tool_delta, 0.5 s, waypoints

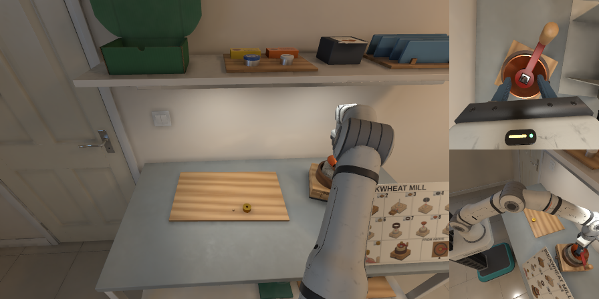R 518 568 694, 29 95 7, 23 0 -97, 56. Base. Camera 784, 0 61 79, 100 0 0

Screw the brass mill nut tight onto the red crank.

R409505475506493477500 B500500500
